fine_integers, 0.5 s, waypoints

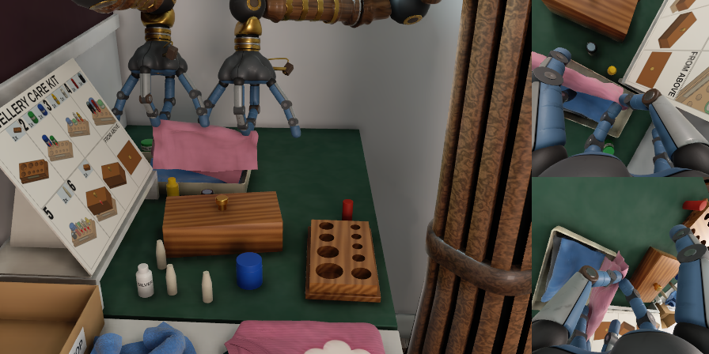R 472 224 155, -26 19 -95, -60 74 31, 0, tips 0 -10 175, 116 0 177, 0 9 173, -116 0 177. L 591 391 177, -30 22 -93, -56 75 36, 0, tips 0 10 175, 116 0 177, 0 -9 173, -116 0 177. Base. Camera -606 882 652, 75 -49 -44, -55 -83 -1
47231,22373,15482,10002,-27606,-3972,0,0,-1033,17495,11586,-1,17688,10,886,17295,-11608,-40,17674,59077,39076,17734,9323,-27361,-4567,0,0,989,17496,11611,-15,17666,35,-896,17286,-11589,2,17701,0,0,0

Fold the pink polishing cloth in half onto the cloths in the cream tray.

48392,22059,14243,10000,-27622,-3971,0,0,-79,16840,11577,-1,17695,8,-457,16423,-11611,-25,17722,59182,39236,16596,9280,-27277,-4601,0,0,-102,16797,11573,-14,17683,39,434,16399,-11601,3,17705,-2,4,3
